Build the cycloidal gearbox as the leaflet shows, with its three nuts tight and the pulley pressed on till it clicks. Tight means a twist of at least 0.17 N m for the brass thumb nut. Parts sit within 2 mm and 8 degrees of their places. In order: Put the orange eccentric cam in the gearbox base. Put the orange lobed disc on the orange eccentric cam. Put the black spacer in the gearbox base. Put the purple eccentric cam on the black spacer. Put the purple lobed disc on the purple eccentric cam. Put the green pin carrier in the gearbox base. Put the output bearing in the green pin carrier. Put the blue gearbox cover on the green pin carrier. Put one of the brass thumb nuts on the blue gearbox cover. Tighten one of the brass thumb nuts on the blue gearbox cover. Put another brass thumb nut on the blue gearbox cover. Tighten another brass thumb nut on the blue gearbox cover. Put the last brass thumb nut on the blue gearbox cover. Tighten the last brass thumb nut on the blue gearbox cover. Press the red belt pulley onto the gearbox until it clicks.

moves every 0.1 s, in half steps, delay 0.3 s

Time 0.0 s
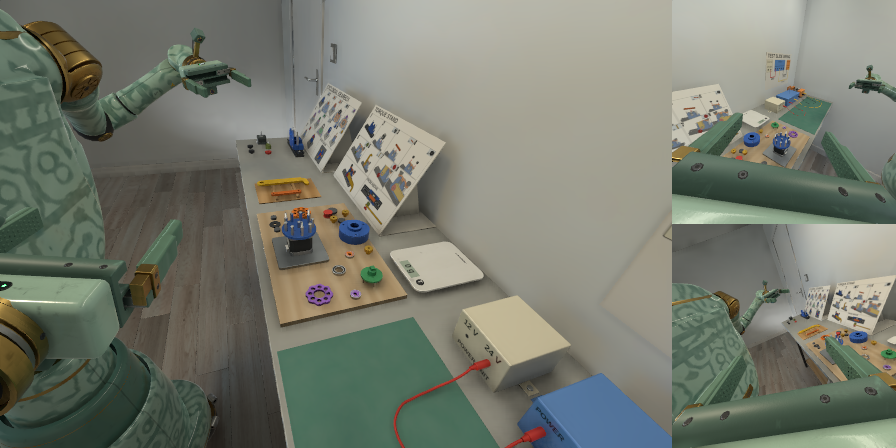C534 R447541310489507599599512510110e394557218 L437536450573514433432511428110e340563456

hold
R505500485
R512498462
R517498447
R518500449
R511500465
R505498485
R501498497
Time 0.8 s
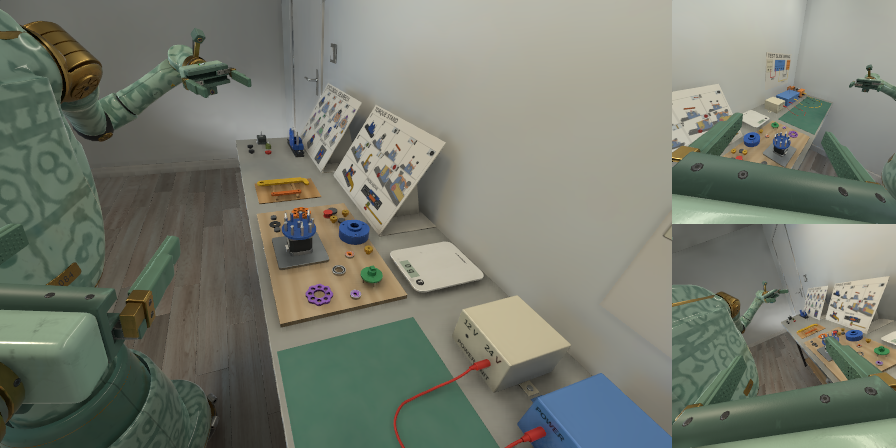C534 R451541301489507599599513510110e393555216 L437536450573514433432511428110e340563456

hold
hold
L500498500
L502496499497500499500
L507490496494500499500e502498503
L512486493489500497500e503496505
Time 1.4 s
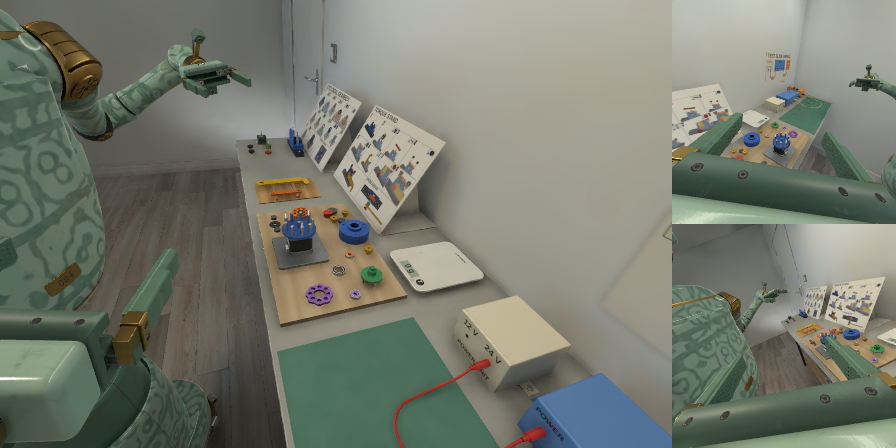C534 R451541299489507599599513510110e393554215 L437536450573514433432511428110e340563456

L518480491483500499500e507496507
L523474491477500498500e510496508
L527468490473500498500e512494511
L531466490468500498500e513492513
L537462491462500500500e514490515
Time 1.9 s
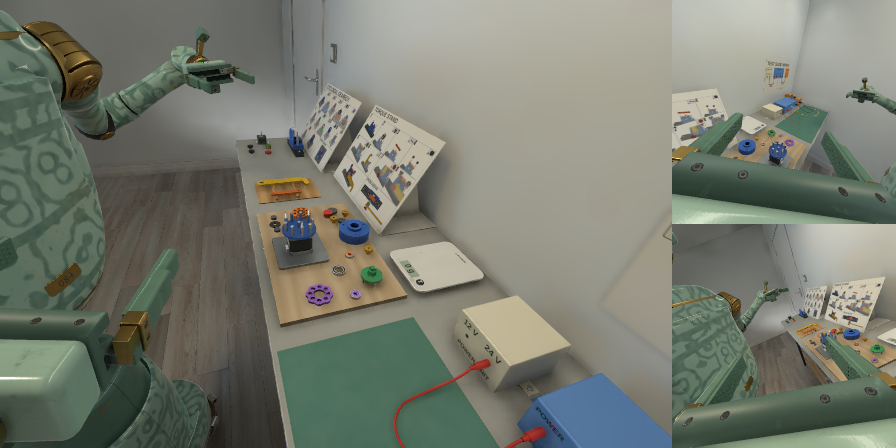C534 R451541299489507599599512510110e393554215 L441532449573505432432503427110e342562458

L541458494455498504500e517490516
L546460498450498507500e518492514
L552462501443498510500e522490517
L561470504435500517500e529494517
L571488496434504520500e543504516
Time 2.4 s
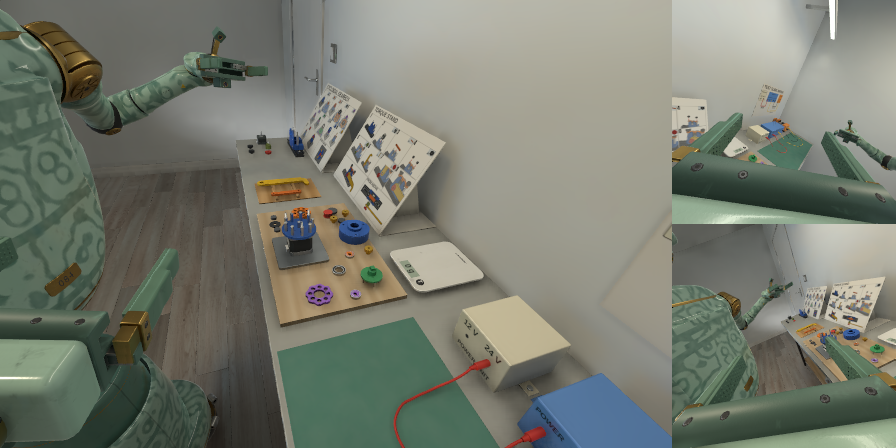C534 R451541299489507599599513510110e393554215 L451522447574482435433474431110e346559462

L569506471450512514500e555520508
L554518443474520504500e566534499
L540518424494526494500e570536494
L532514412504528491500e576532493
L530510404508530490500e580526493
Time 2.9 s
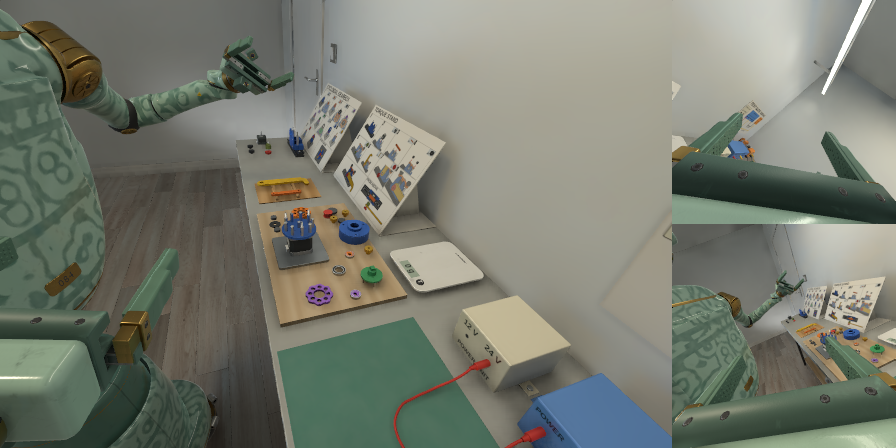C534 R451541299489507599599513510110e393554215 L468521441572463441433439457110e359562465

L527508396511534488500e585518492
L521504390513534487500e587508493
L515502387518536487500e587500493
L509508386521536492500e588494490
L504516385523538500500e585488489
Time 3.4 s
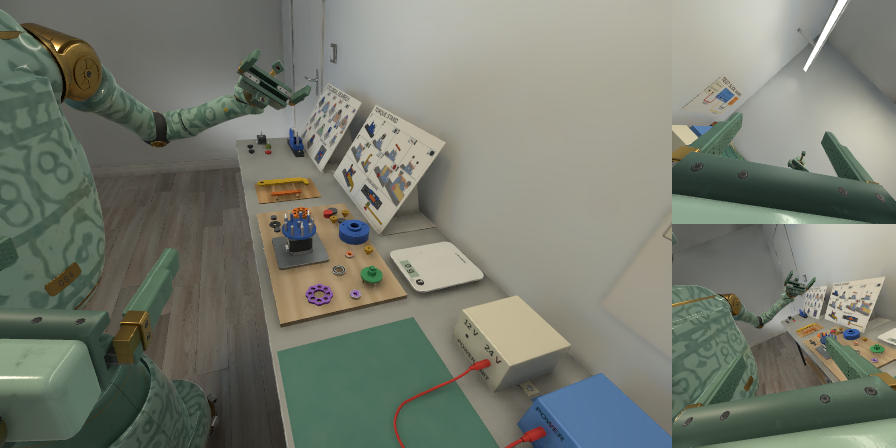C534 R451541299489507599599513510110e393554215 L476523415548461422418448475110e381568463

L501530380529540513500e586482487
L497542382535540523500e585474485
L495552390541536529500e580468485
L494558403548530532500e576460486
L495562416552522531500e571454486
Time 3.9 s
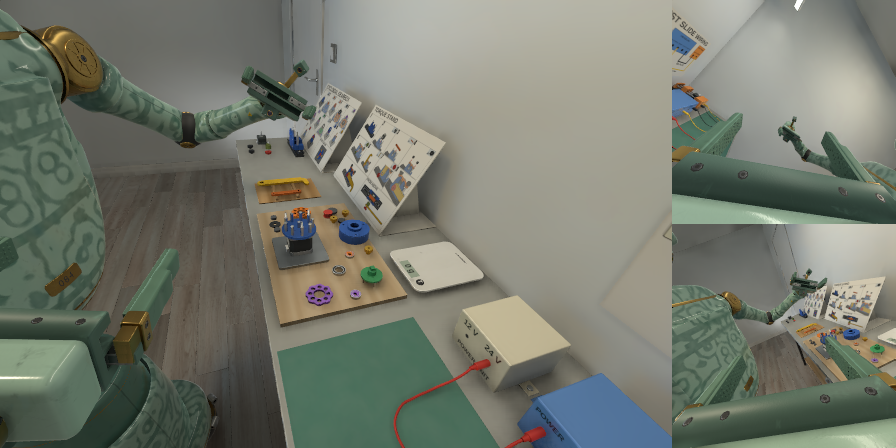C534 R451541299489507599599513510110e393554215 L478529383518482403416447495110e404565460

L498564433557514528500
L503566451560508524500
L510566470561500523500e556438489
L516564488561492519500e549434491
L522556505559484515500e540434492
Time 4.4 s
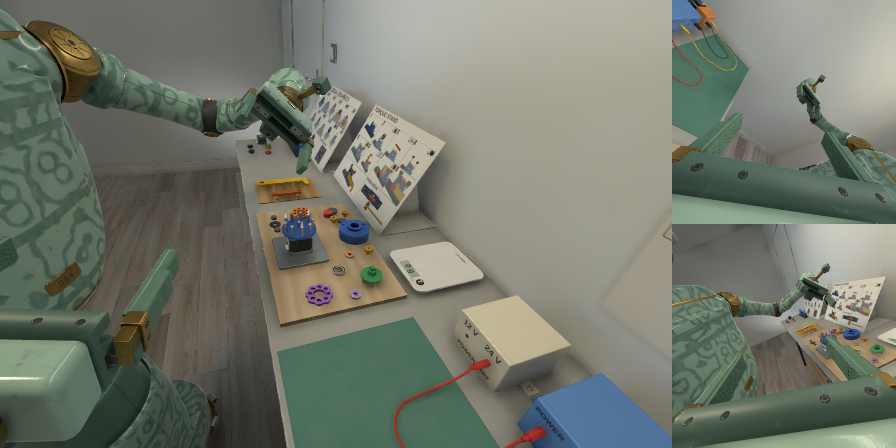C534 R451541299489507599599513510110e393554215 L477546363498530405431430480110e423553455

L530550522558478511500e534432493
L536542534555474508500e530436491
L540532546552472503500e524436492
L542522552547470499500e519438493
L541514559543466497500e515442493
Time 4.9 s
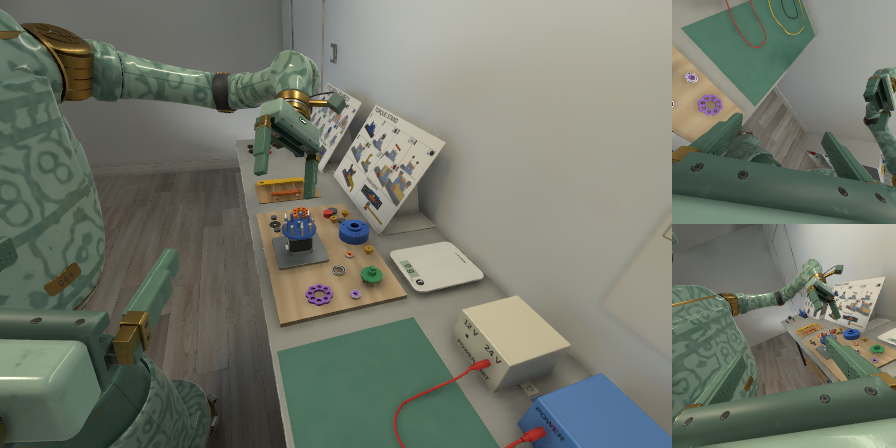C534 R451541299489507599599513510110e393554215 L484561366503574433448444436110e433536453

L541506562539466495500e508446497
L539498563535468492500e505448497
L536492562532468492500e502454499
L532488560528470492500e502460496
L527486551523474491500e499464498
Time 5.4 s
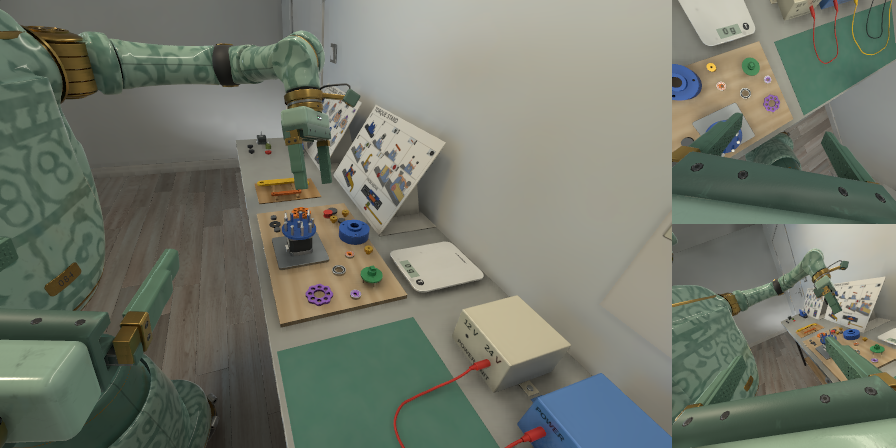C534 R451541299489507599599513510110e393554215 L496564382520593468471475408110e436521452

L524484546518478491500e497468499
L518486541516480492500e497472499
L513488532513484494500
L509490523508490495500
L507492515505494497500
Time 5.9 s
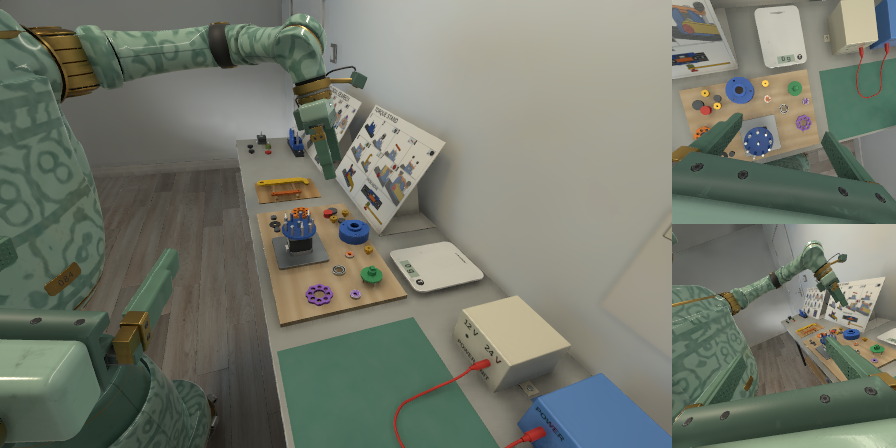C534 R451541299489507599599513510110e393554215 L503561396532595494493495400110e436512452

hold
hold
hold
hold
hold
L497498499
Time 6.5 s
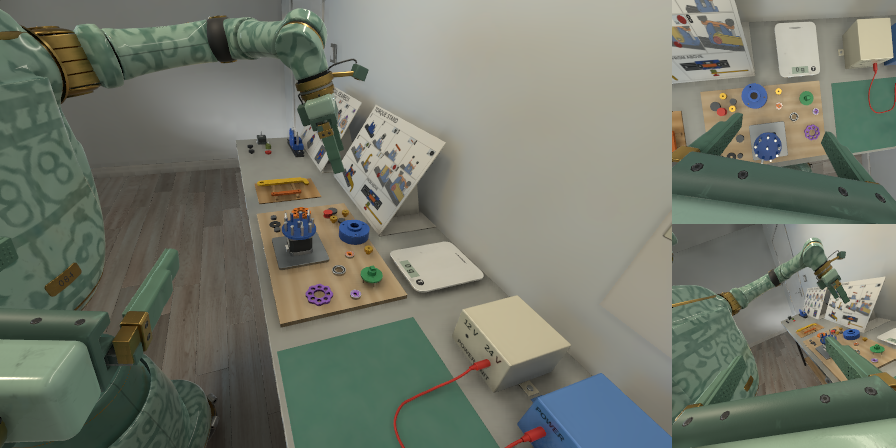C534 R451541299489507599599513510110e393554215 L504560399534594499498500400110e436510452

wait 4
R498498501e502504499 L498498501e498500501
Re505508497 Le499504503
R500498500e507514496 Le501510502
Re507518496 Le503514501
R500496500e508520495 L500496500e504516502
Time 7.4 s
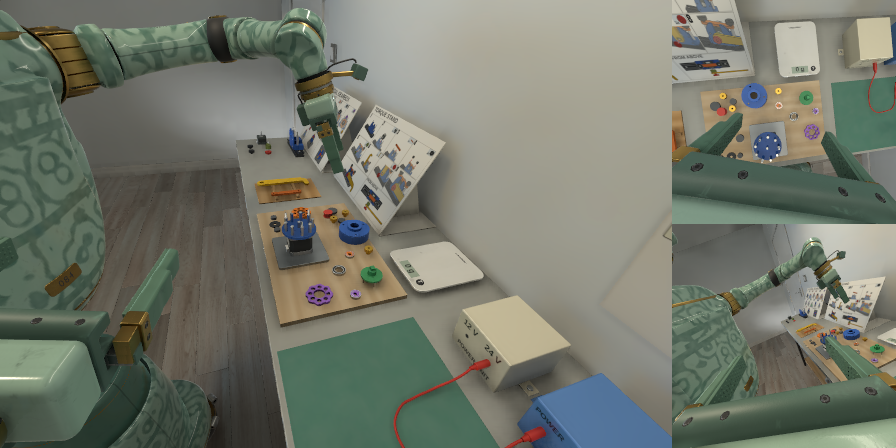C534 R451541299489507599599513510110e393555215 L504559399534594499498500400110e436511452

Re511524495 Le504520502
Re513526494 Le504520502
Re515528493 L498498501e504522502
Re515530493 Le506524501
Re516530495 Le506524501
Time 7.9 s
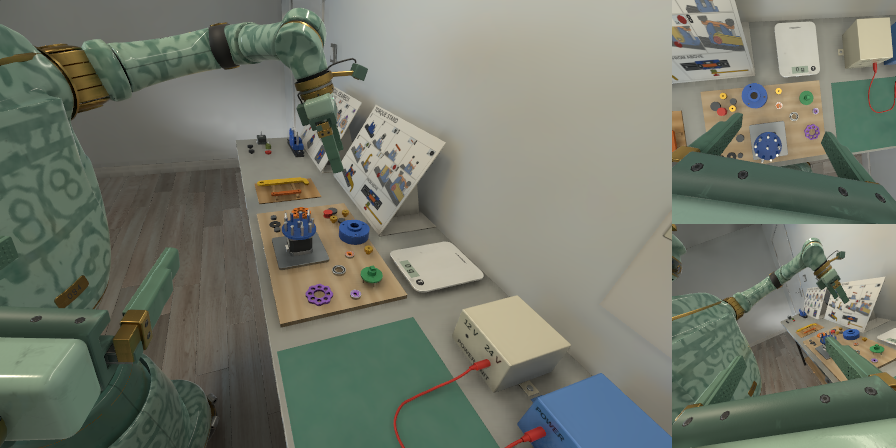C534 R451541299489507599599513510110e396561214 L504559399534594499498500400110e437515452

Re516528495 Le507522500
Re517528494 Le507522500
Re520530495 Le507522500
Re520530495 L498502501502500499500e507524500
R500500500e517526497 Le506520499
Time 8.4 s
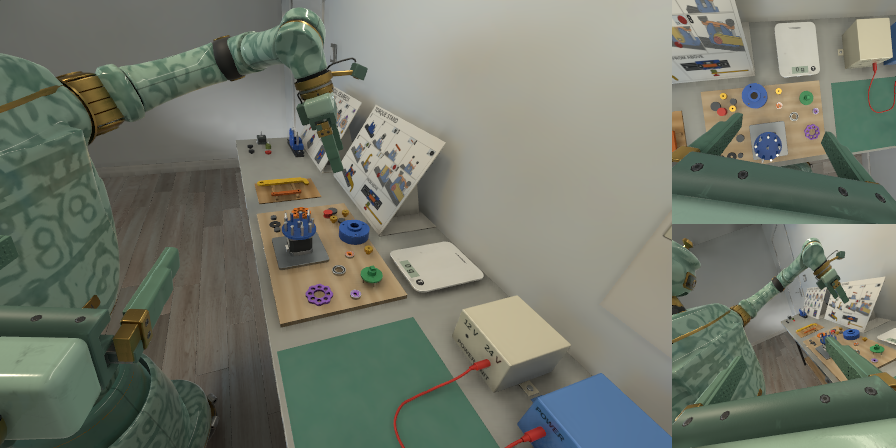C534 R451541299489507599599513510110e400568212 L504559399534594499498500400110e438522453

Re515520498 Le506516499
Re511516498 Le506512499
R498500501e509514499 L499502498e504512500
Re506510499 Le503508498
hold
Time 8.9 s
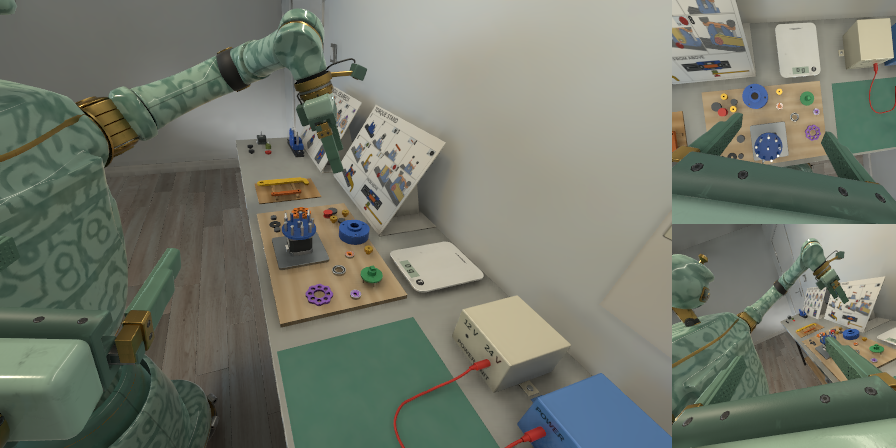C534 R451541299489507599599513510110e405574211 L504559400535594500498500400110e440527452

R500502500
hold
hold
hold
L503522501499502510460
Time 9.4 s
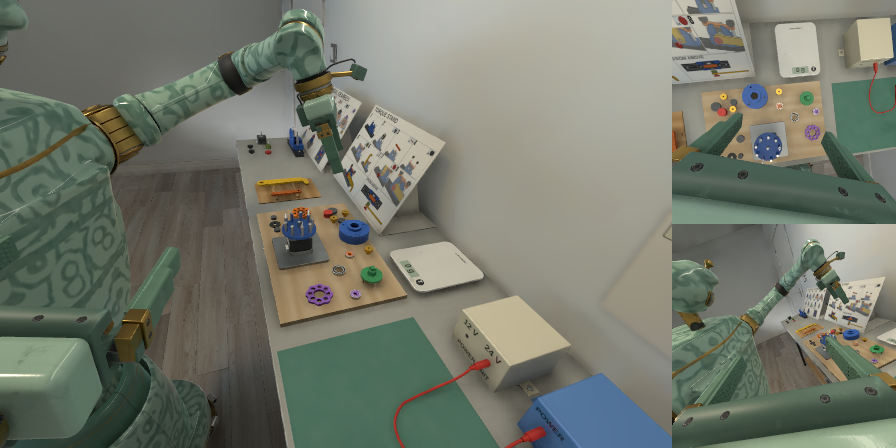C534 R451541299489507599599512510110e405576211 L504559399534594500498500400110e440528452

L508548502499502517460
L514572500500504519460
L517586501502504518461
L520590502502504515500
L520588502500502512500
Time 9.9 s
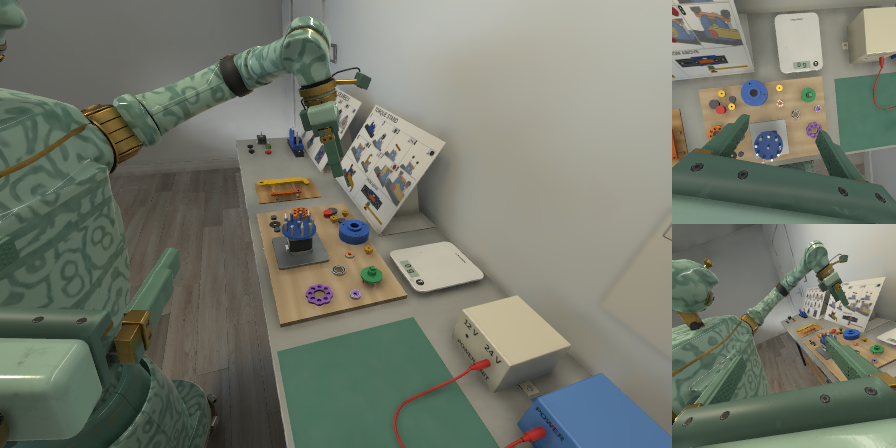C534 R451541299489507599599512510110e405576211 L506566400527596499498500400068e443531451

L519590500500504512500
L519590500500504512500
L519590500501504513500
L517586501500504514500
L513572502501502516500
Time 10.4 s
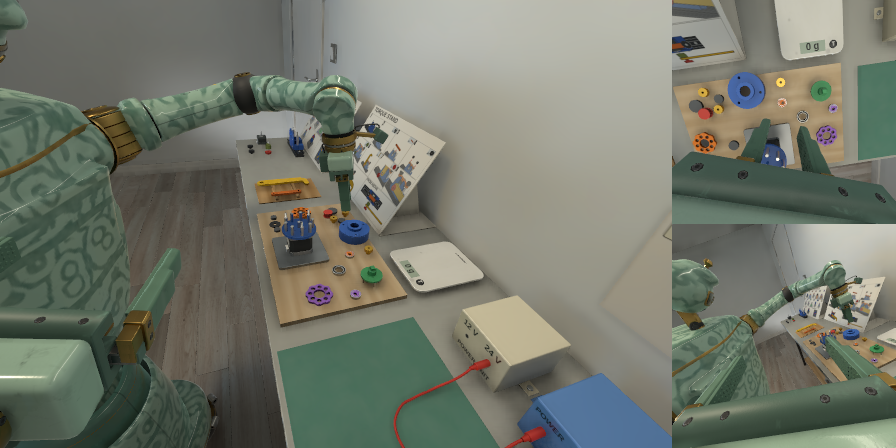C534 R451541299489507599599513510110e405576211 L511591400513599499494500400038e449541446

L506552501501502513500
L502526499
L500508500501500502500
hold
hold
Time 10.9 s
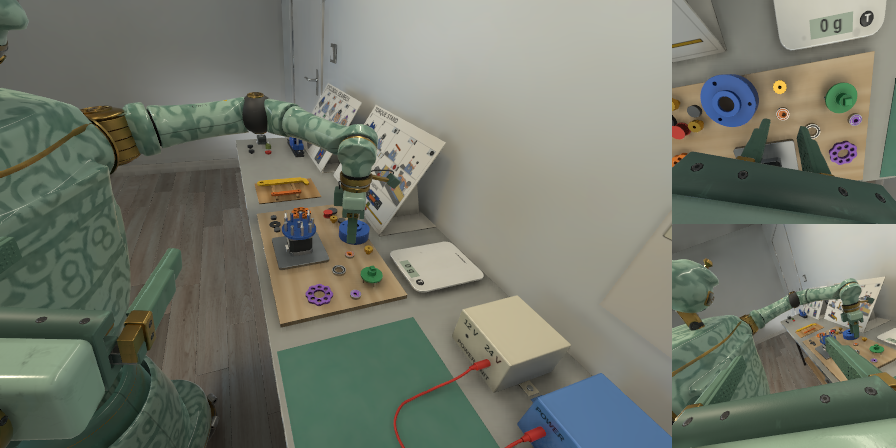C534 R451541299489507599599513510110e405576211 L514610400500600500491500400038e454549440

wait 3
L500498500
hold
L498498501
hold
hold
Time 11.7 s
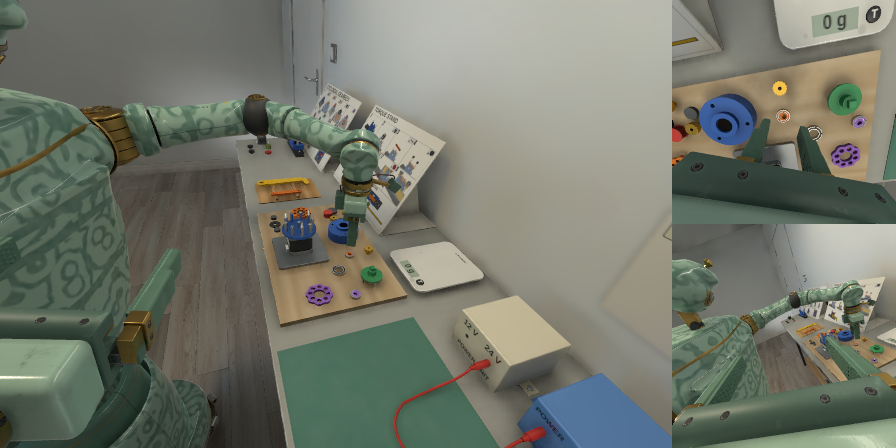C534 R451541299489507599599513510110e405576211 L515610400499600500491500400038e455548440

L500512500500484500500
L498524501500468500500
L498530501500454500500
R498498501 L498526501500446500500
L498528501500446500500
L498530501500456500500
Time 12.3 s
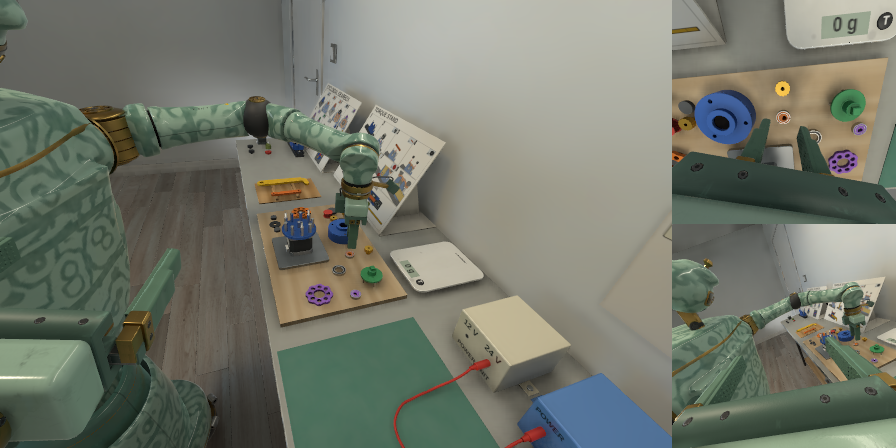C534 R451541299489507599599513510110e405576211 L514613401499600500507500400038e455551440

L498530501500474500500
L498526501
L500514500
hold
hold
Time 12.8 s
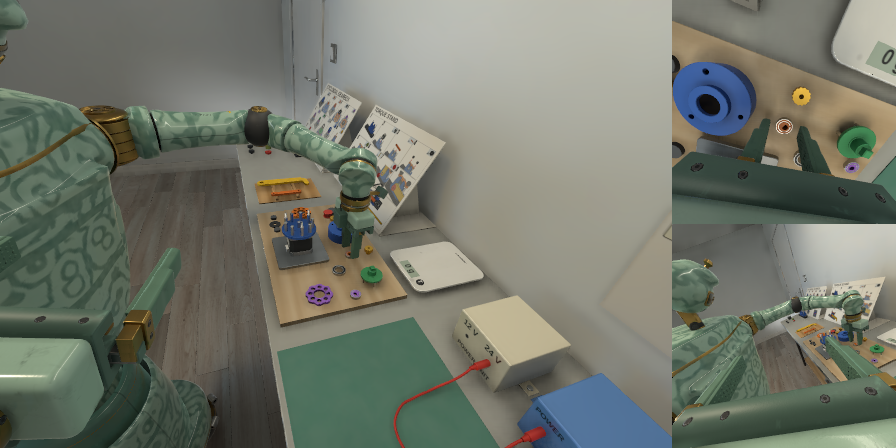C534 R451541299489507599599513510110e405576211 L514621401499600500543501410038e455556440

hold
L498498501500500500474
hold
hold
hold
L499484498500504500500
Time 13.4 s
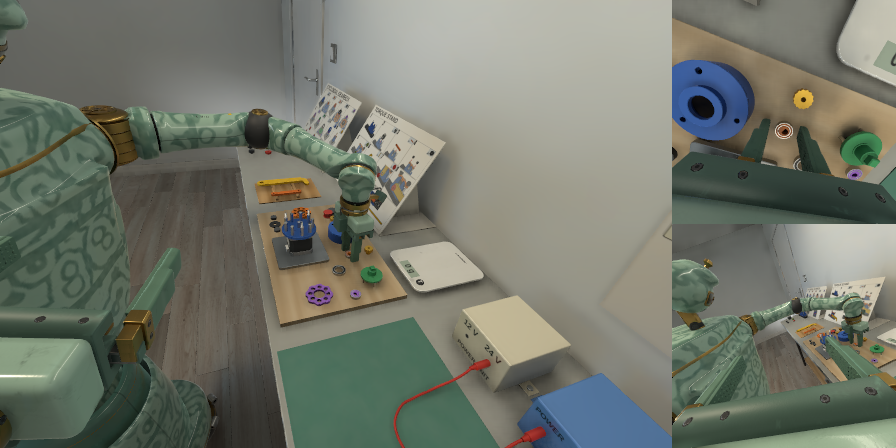C534 R451541299489507599599513510110e405576211 L514622401499600500543501410023e455557440

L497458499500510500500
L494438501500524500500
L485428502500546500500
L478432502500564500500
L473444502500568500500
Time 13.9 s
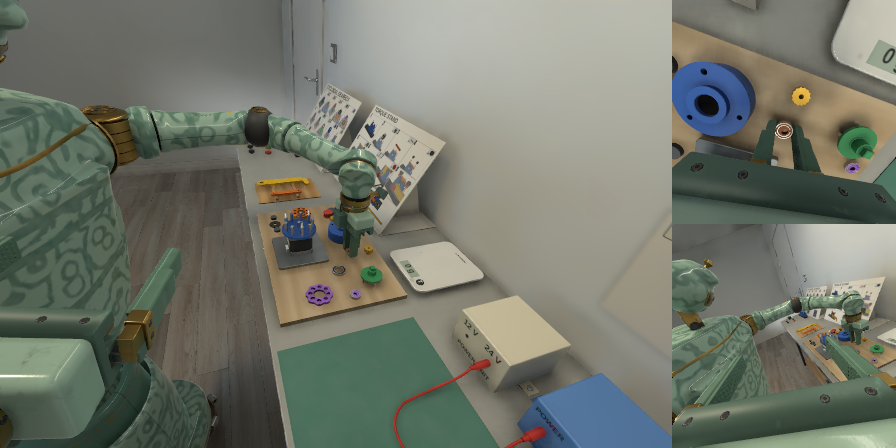C534 R451541299489507599599513510110e406576211 L514617401499600500538500407022e454553441

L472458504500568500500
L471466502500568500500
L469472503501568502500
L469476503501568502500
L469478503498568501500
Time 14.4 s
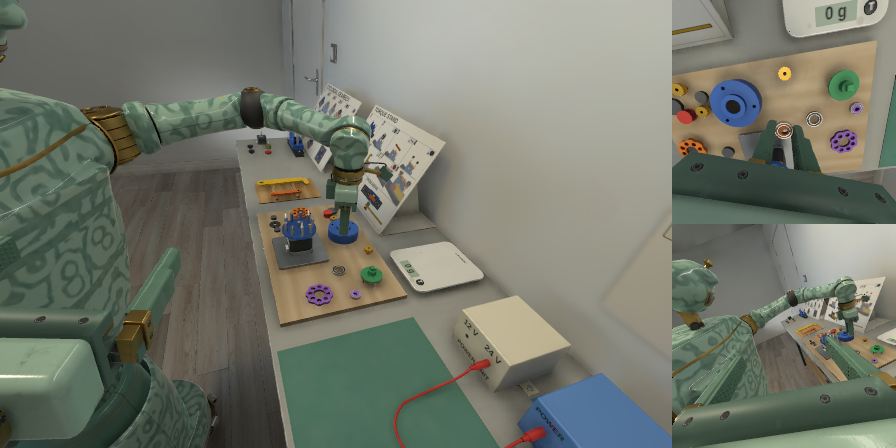C534 R451541299489507599599513510110e405576211 L508602401500600500480500402022e450544446

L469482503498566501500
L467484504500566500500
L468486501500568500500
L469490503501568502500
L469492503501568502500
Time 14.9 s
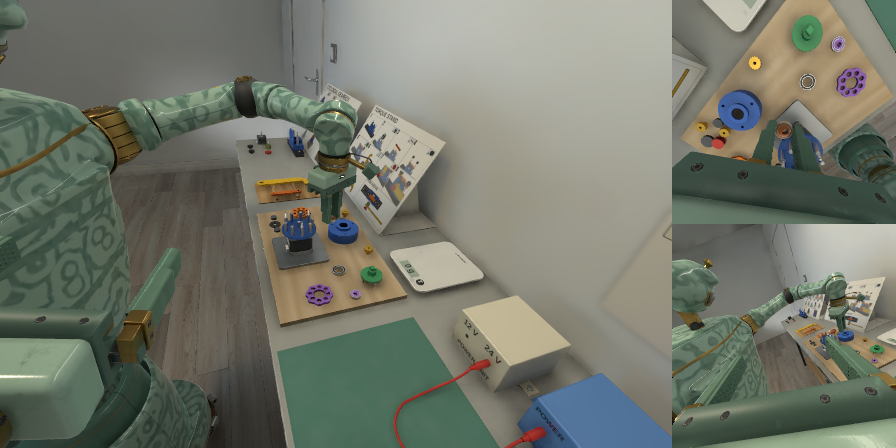C534 R451541299489507599599513510110e405576211 L500596402499600500426500432022e446539450

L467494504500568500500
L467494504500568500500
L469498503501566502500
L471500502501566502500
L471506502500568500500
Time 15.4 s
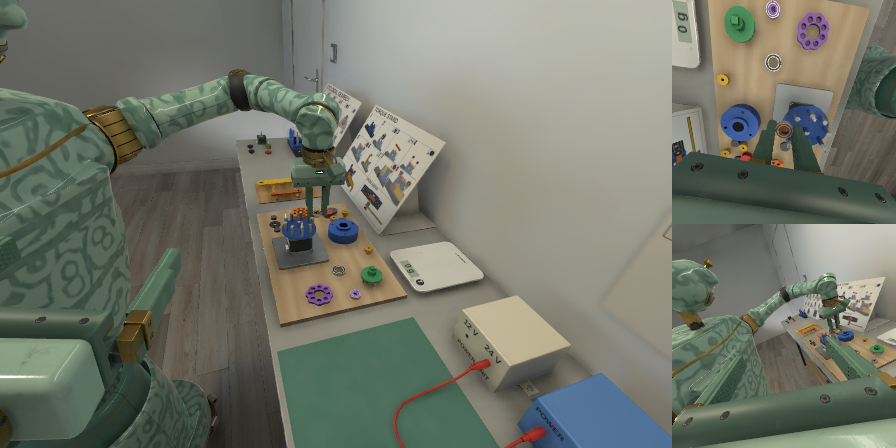C534 R451541299489507599599513510110e406576211 L491594403500600501401500490022e441537455

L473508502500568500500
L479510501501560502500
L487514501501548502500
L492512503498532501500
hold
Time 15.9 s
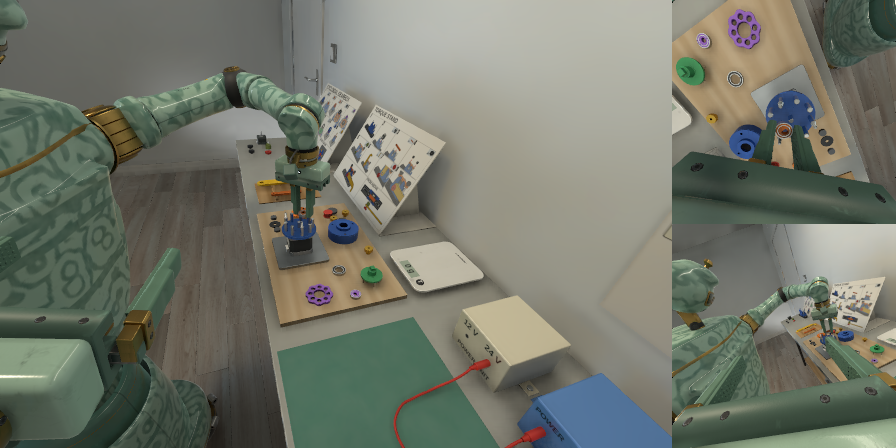C534 R451541299489507599599513510110e405576211 L484596403500600502413499550022e438536458

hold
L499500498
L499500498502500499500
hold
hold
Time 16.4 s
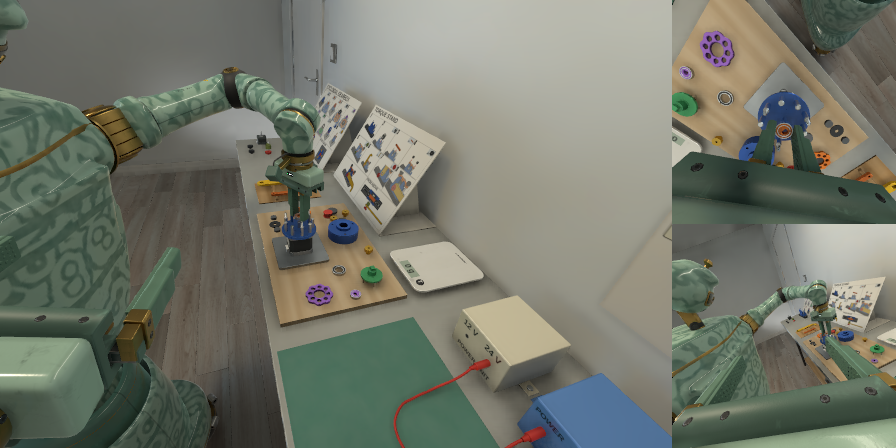C534 R451541299489507599599513510110e405576211 L483598403499600501424499565022e437537458

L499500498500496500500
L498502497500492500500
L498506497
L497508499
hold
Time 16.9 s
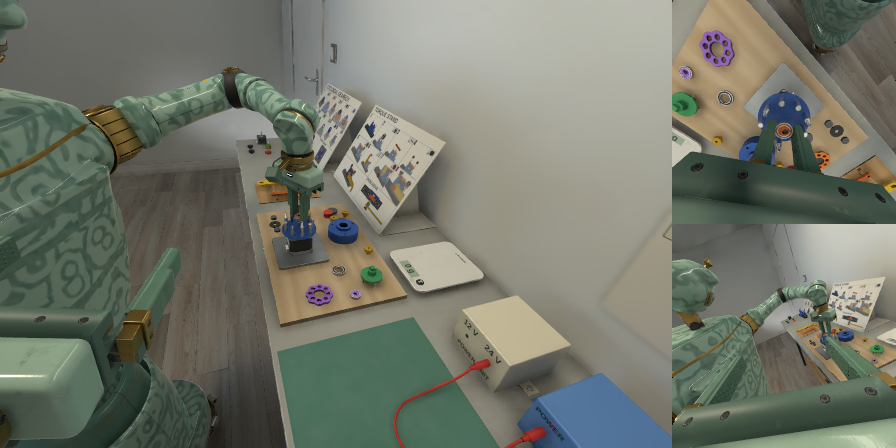C534 R451541299489507599599513510110e405576211 L483598403500600502423499564022e438537458

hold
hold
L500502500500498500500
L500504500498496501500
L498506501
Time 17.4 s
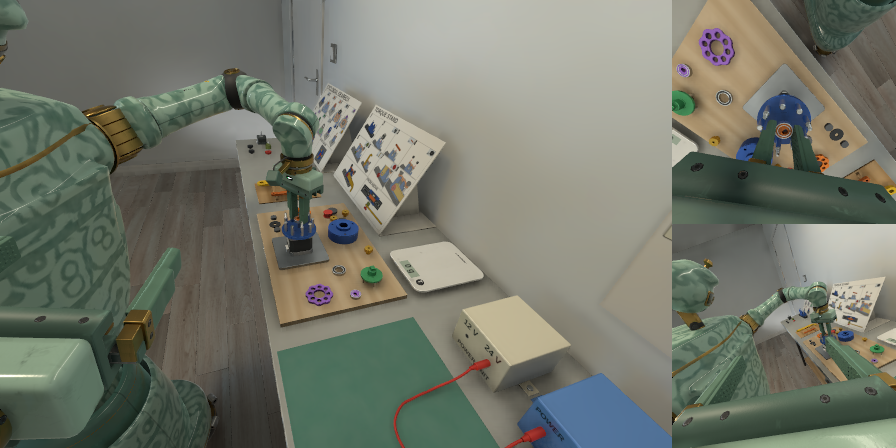C534 R451541299489507599599513510110e405576211 L482599403500600502422499563022e438538458

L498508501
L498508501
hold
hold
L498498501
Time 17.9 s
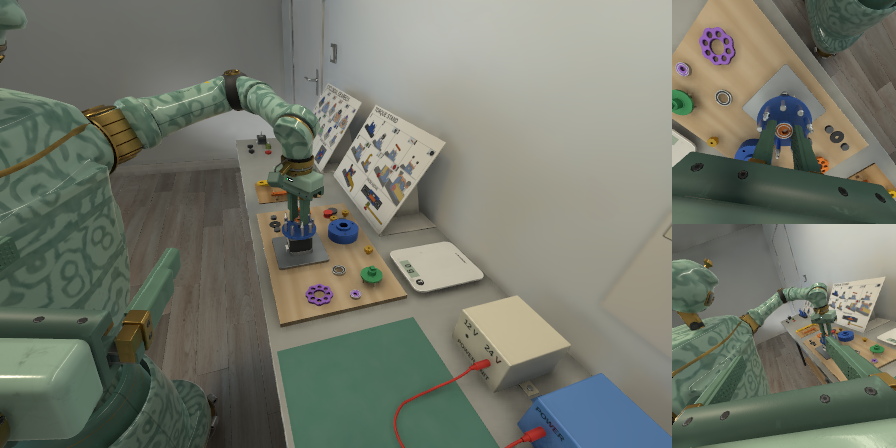C534 R451541299489507599599513510110e405576211 L482601402499600501421499562022e438539458

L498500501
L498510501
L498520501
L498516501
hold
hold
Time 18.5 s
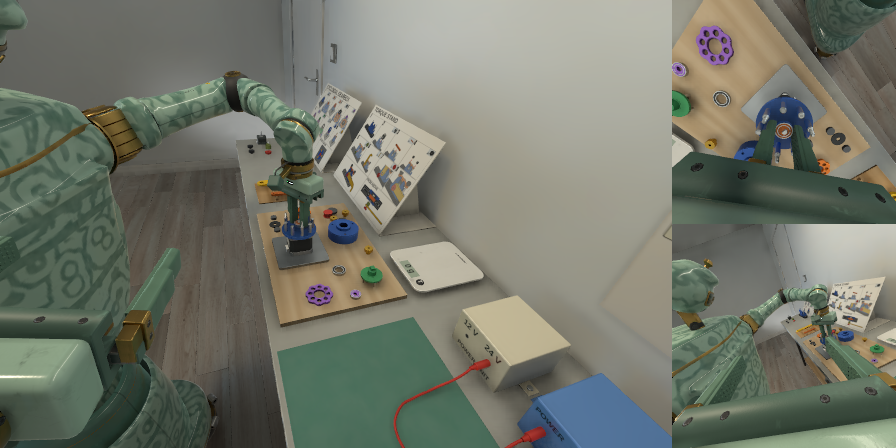C534 R451541299489507599599513510110e405576211 L482603403499600501421499562022e438540458

L498500501500500500510
L498500501500500500507
hold
L500498500
L500494500
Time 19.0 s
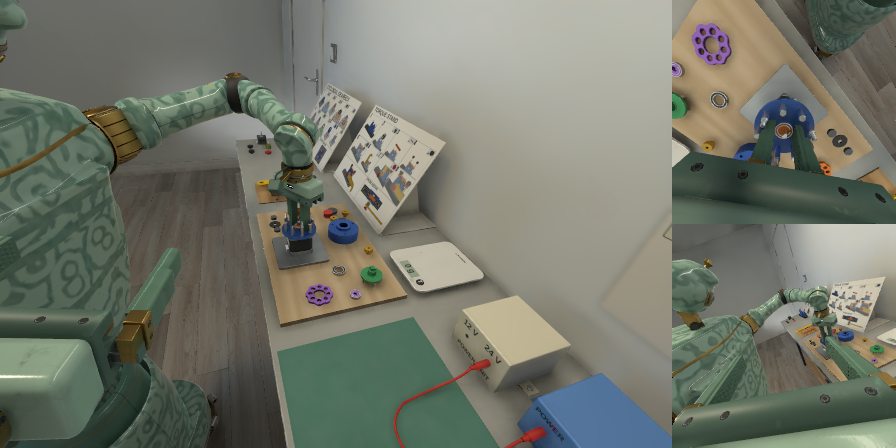C534 R451541299489507599599513510110e406576211 L482604403499600501421499562030e438540458

L500472500
L498450501502498499500e494472499
L498440504500490500500e493468500
L497444511500480500500
L498468534500458500500
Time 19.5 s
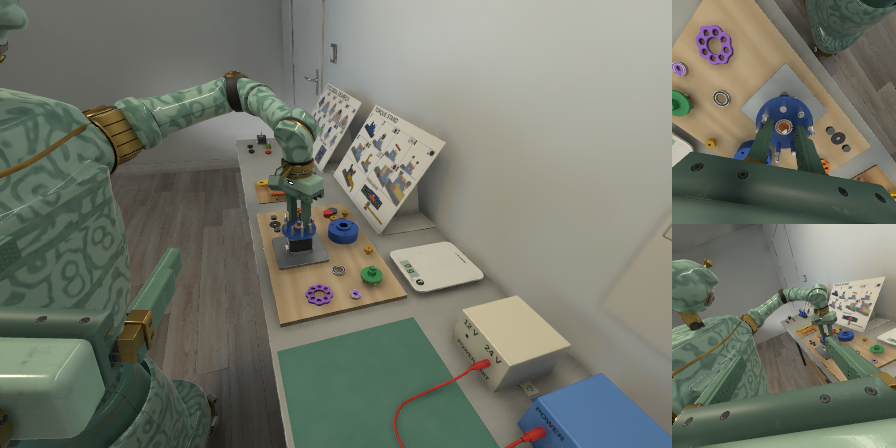C534 R451541299489507599599513510110e405576211 L482599403500600501421499561029e438537458

L495492557500440500500
L495508571500430500500
L494514577500428500500
L494520577500430500500
L493524580502430499500
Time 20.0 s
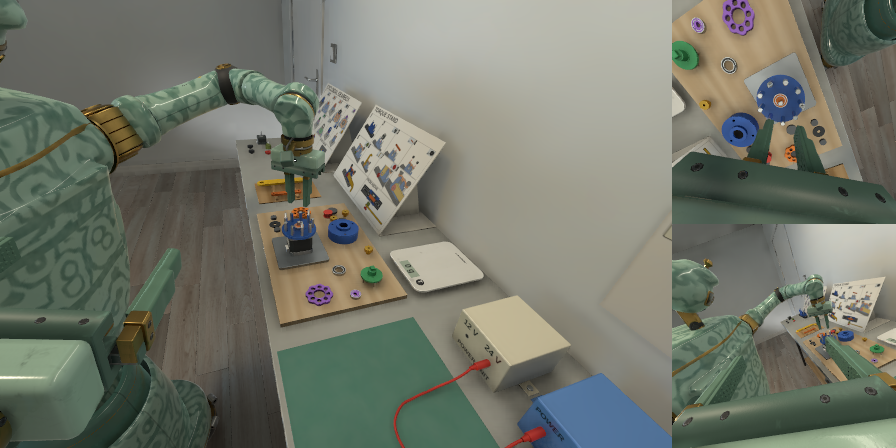C534 R451541299489507599599513510110e405576211 L482592414499600501403499523029e430537464

L493528580502430499500
L494530577500430500500
L493534575500430500500
L495536571502432499500
L495536553502442499500
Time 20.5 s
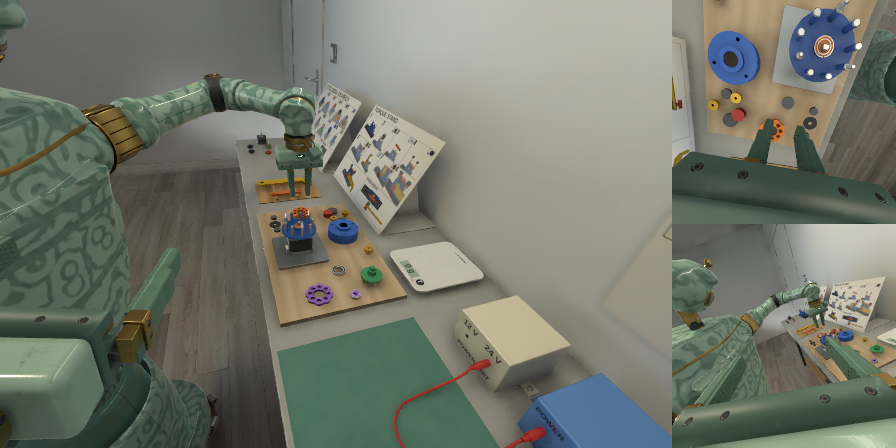C534 R451541299489507599599513510110e405576211 L480599434499600500409499459029e418544472

L498530532502458499500
L498518515500476500500
hold
hold
hold
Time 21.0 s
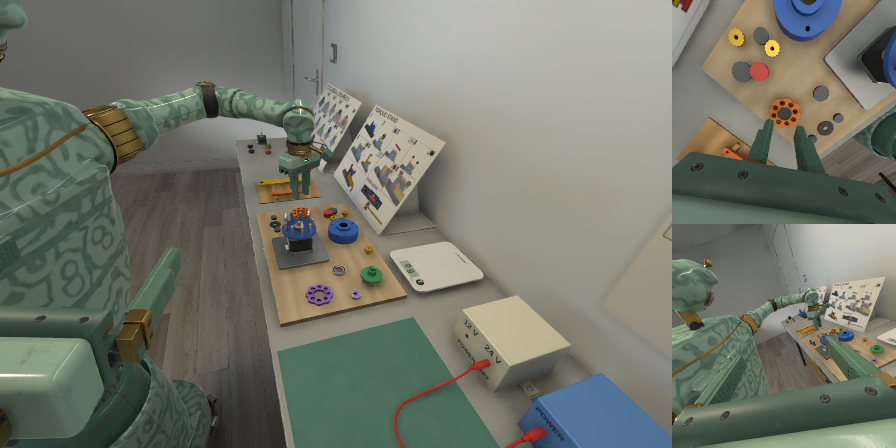C534 R451541299489507599599513510110e405576211 L479608447499600500437500422029e412549474

hold
L499518498500500500540
L497536499500502500540
L497544499500502500535
L497542499
L497536499
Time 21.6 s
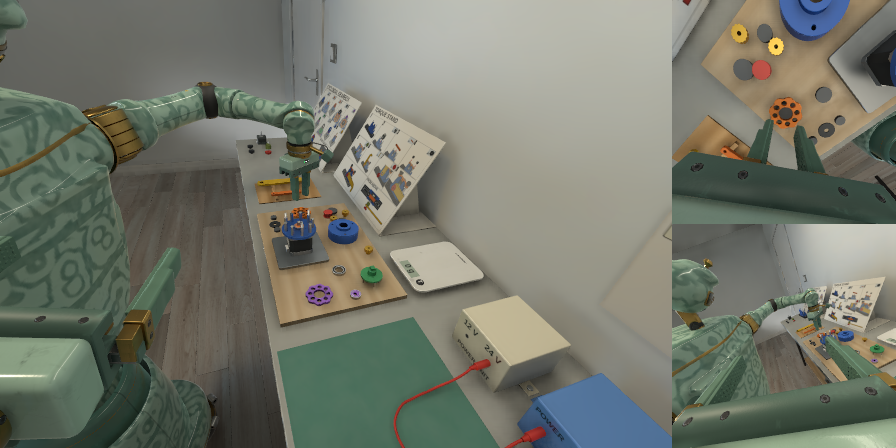C534 R451541299489507599599513510110e405576211 L478610447499600500437500422053e412549474

L497530499
L497518499
hold
hold
L500498500
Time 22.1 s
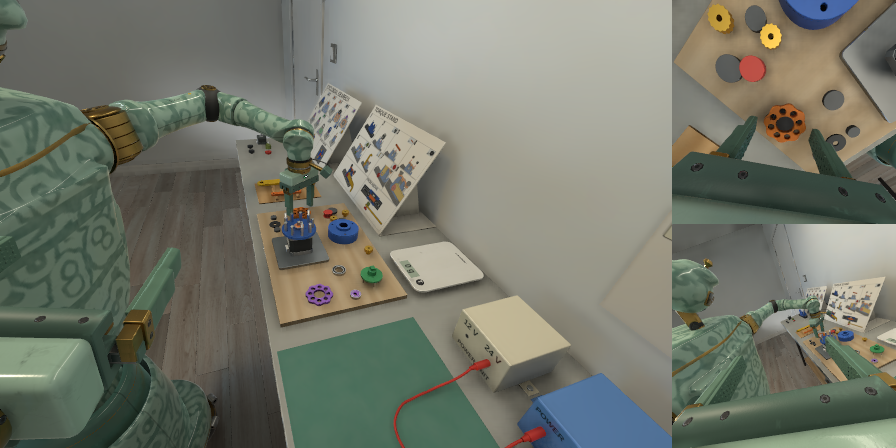C534 R451541299489507599599513510110e405576211 L478620447499600500437500423072e413551474

L500498500500502500475
hold
hold
hold
L499494498500498500500
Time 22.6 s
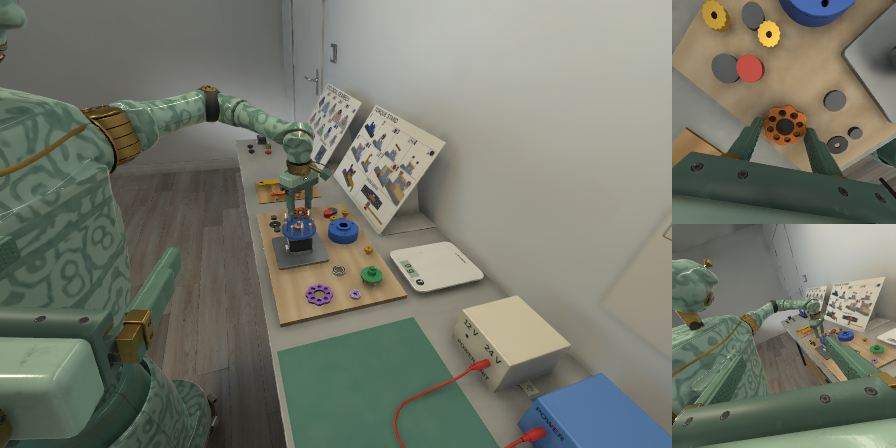C534 R451541299489507599599513510110e405576211 L478620446499600500436500423058e413551474

L500470496500494500500
L500442486500490500500
L501424464500484500500e512474497
L502418442500476500500e524468490
L504424427500472500500e536472482
L505434417501470502500
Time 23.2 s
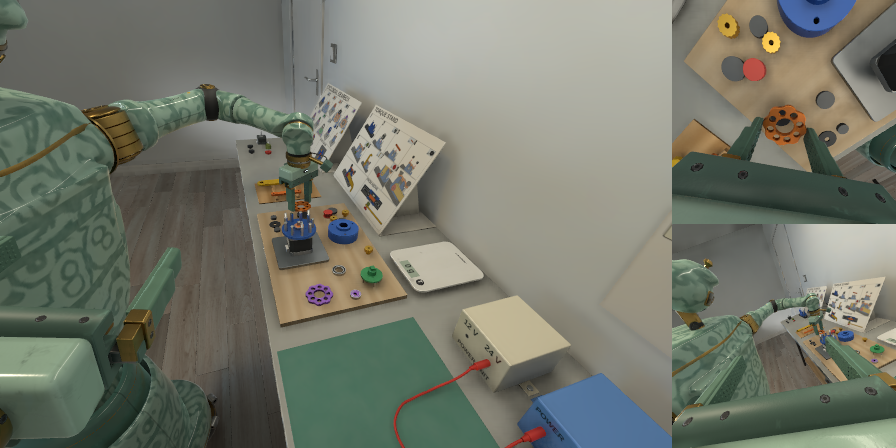C534 R451541299489507599599513510110e405576211 L478610443500600500442500419058e414548474

L503444411501468502500
L505450405498466501500
L506462400498464501500
L505478402500464500500
L504504422499470498500
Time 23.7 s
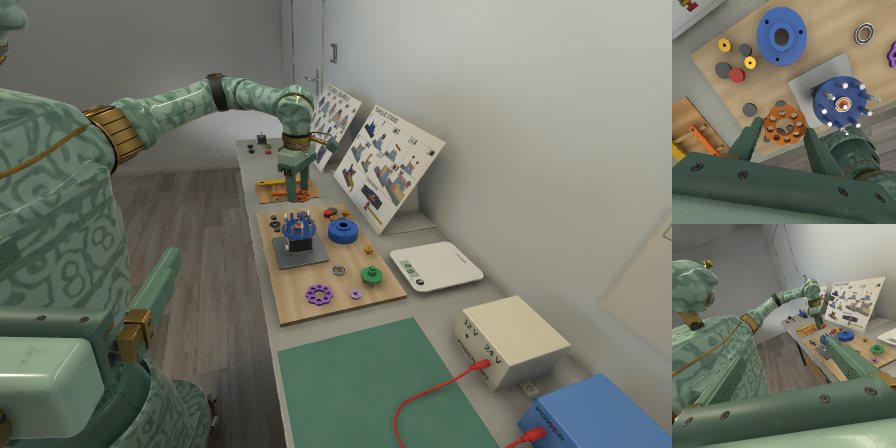C534 R451541299489507599599513510110e406576211 L480593420499600501468501405058e426541467

L502522450497476499500
L500520477497486499500
hold
hold
hold
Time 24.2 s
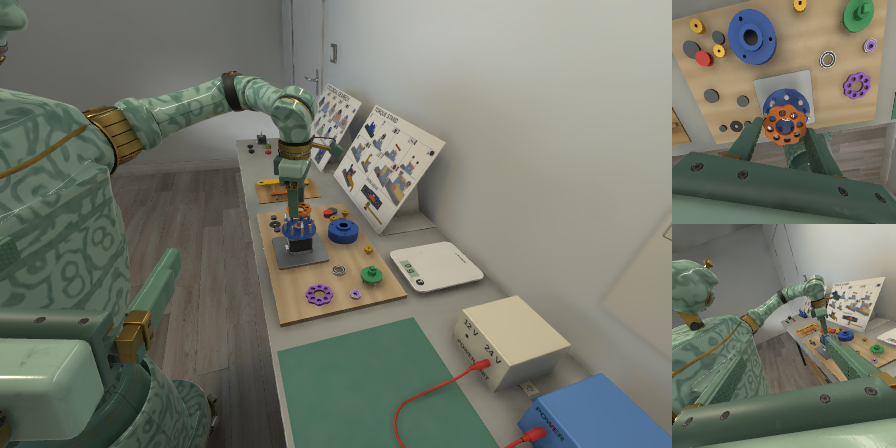C534 R451541299489507599599513510110e406576211 L481593403499600501492500400058e437540459

hold
L499502498
L499508498
L499516498
L500520500499500498500
L498514501
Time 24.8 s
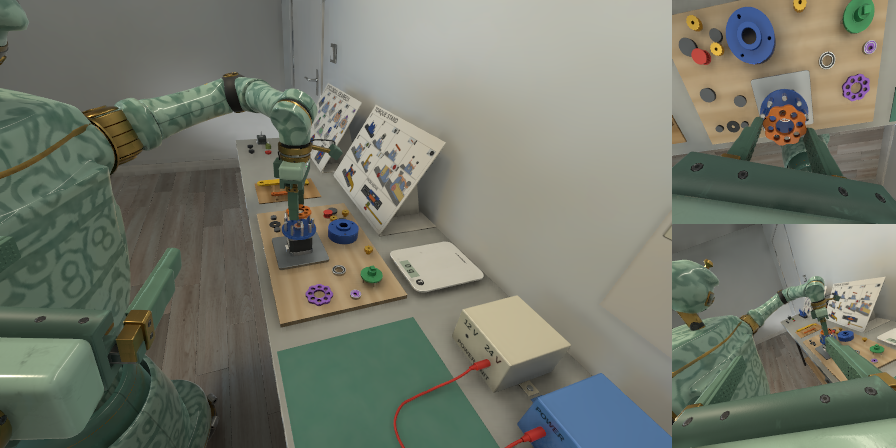C534 R451541299489507599599513510110e406576211 L481594403500600500492500400058e437540459

hold
hold
hold
L500502500
L500504500502500499500
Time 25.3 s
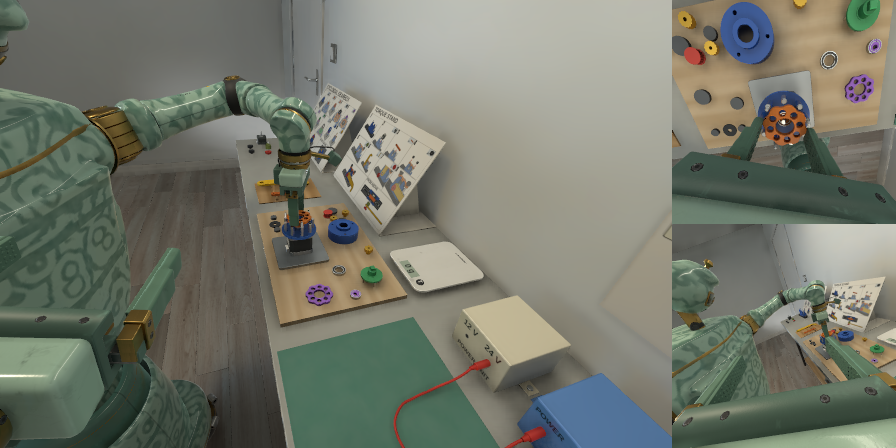C534 R451541299489507599599513510110e406576211 L481597403500600500492500400058e437542460

L499506498
L497508499
hold
hold
L500502500
